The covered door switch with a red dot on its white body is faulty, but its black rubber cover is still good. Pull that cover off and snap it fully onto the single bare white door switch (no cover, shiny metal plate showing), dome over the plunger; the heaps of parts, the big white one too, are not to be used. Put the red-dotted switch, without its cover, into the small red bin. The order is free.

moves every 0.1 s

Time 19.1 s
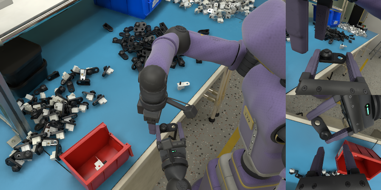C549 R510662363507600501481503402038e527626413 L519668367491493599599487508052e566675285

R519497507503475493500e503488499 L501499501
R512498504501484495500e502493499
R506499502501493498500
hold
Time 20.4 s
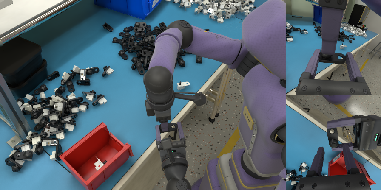C549 R515662364513599508508507401038e528622413 L519668367491493599599487508052e566675285

R502507501
R502511501501499500500
R502513501
R503513501
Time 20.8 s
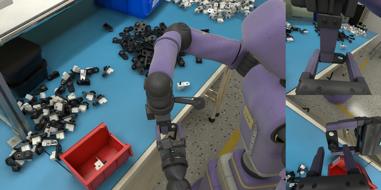C549 R516666364513599509509508401038e527625414 L519668367491493599599487508052e566675285

R503512502
R503509502
R502506501
hold
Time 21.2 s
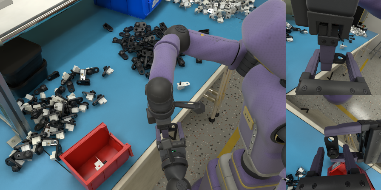C549 R516671365513599509509507401038e527627414 L519668367491493599599487508052e566675285

hold
hold
R502499501500500500462
hold
hold
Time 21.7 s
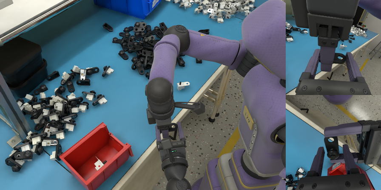C549 R516671365513599509509508401031e527627415 L519668367491493599599487508052e566675285

hold
hold
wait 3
L501499501500500500516
hold
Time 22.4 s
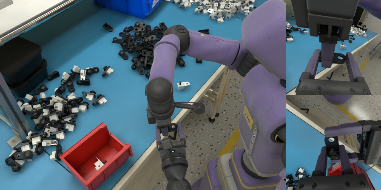C549 R516671365513599509509508401023e527627414 L519668367491493599599487508053e566675284

hold
R501500501
hold
hold
L502500496
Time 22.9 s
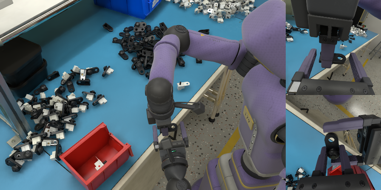C549 R516671365513599509509508401023e527627415 L519668367491493599599487508068e566675285

R501499501 L502500489
R502496503 L503500479
R503493507500500501500 L504502468e517501492
R507495518499499501500 L505502467e517503493
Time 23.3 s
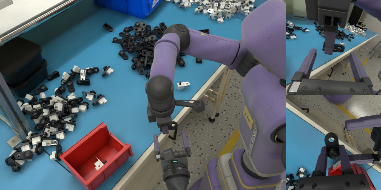C549 R517670366512599509509508401023e527626416 L519669357491493599599487508068e572675281

R513501534499498502500 L504501474e511503496
R518506548498497502500 L502500485e505503500
R521509555498497502500
R522511557499497502500 L501500501
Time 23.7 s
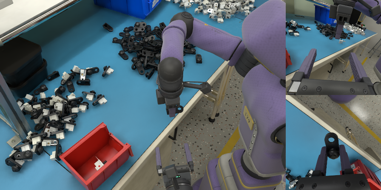C549 R522671382508599506512505401023e534629436 L520669349491493599599487508068e576675280

R522511556499497502500
R523511556498497502500
R523511556498497502500
R523511556499497502500
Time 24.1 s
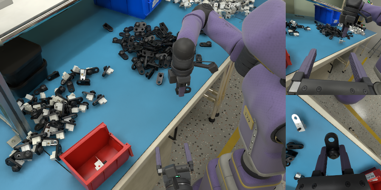C549 R533677410504600502517501401023e556636458 L520669350491493599599487508068e576675280

R522511555499496502500
R519510548499497502500
R515507535500498502500
R510504521e525508501 L501500499e498500501
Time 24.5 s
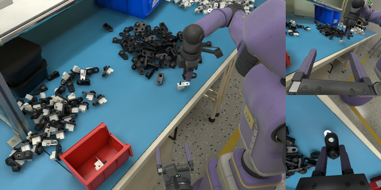C549 R541681430500600500521500402023e584641466 L520669350491493599599487508068e575675280

R505501509
hold
hold
hold
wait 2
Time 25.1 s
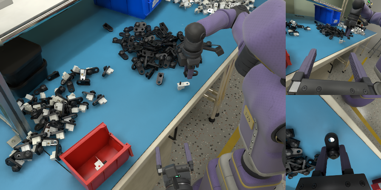C549 R542682432500600500521500402023e586643466 L520669350491493599599487508068e576675280

R500499499 L501500498
hold
hold
R501499499
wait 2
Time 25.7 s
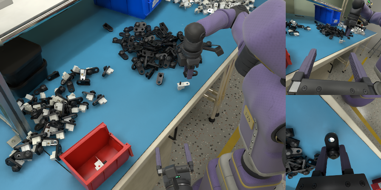C549 R541682432500600500521500402023e586642466 L520669350491493599599487508068e576675280

R498502499
R495505498500499500500
R492508497
R490511497
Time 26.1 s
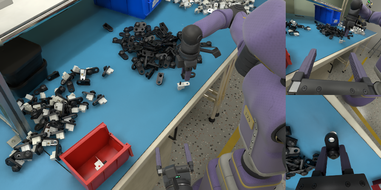C549 R539684431501600500522500402023e583642466 L520669350491493599599487508068e576675280

R492511497500499501500
R496508498
R499505499
R500503499
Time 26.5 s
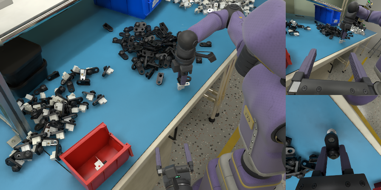C549 R536688431500600500523500403023e580642466 L520669350491493599599487508068e576675280

hold
hold
hold
R502500500
R502501500500500499500
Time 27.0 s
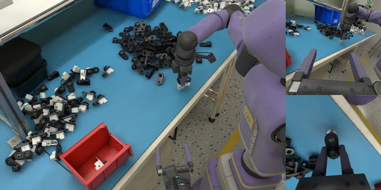C549 R536689431500600500523500403023e580642465 L520669350491493599599487508068e576675280

R501502500
R501503500
R501504500
R501506500
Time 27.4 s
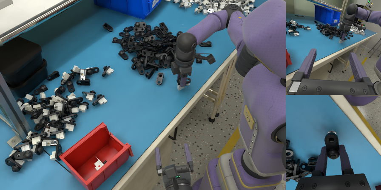C549 R536691431501600500523500403023e580642465 L520669350491493599599487508068e576675280

R501507499
R501507499
R502506500
R502505500
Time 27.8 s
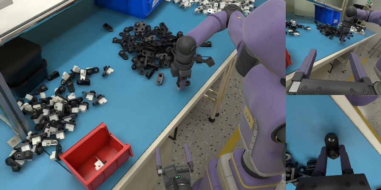C549 R536694431500600500523500403023e580642465 L520669349491493599599487508068e576675280

R502506500
R501507500
R501508500 L501499500
R501508500499500499500
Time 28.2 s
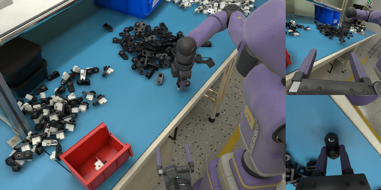C549 R536694431500600501523501403023e580642465 L520669349491493599599487508068e576675280

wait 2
R501506500
R501504500
R501500500
R502497500
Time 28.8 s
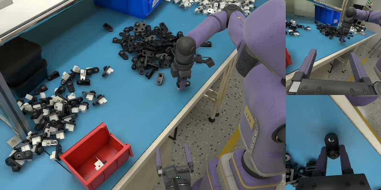C549 R536694431501600500523500403023e580642465 L520669349491493599599487508068e575675280

R502495500
R502494499
R501496499
hold
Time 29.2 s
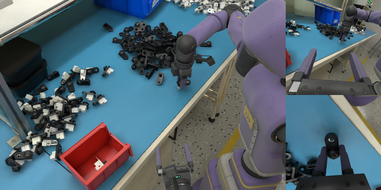C549 R536693431501600500523499403023e580642465 L520669349491493599599487508068e576675280

hold
hold
R501501500
R501502500
R501503499
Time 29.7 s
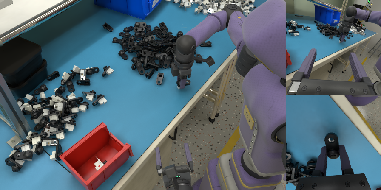C549 R536693431501600500523499403023e580642465 L520669349491493599599487508068e576675280

R501503499
hold
hold
hold
R501500500501500500516
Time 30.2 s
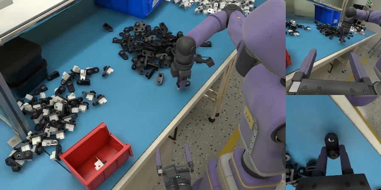C549 R536694431501600500523499403023e580642465 L520669349491493599599487508068e576675280

hold
hold
hold
hold
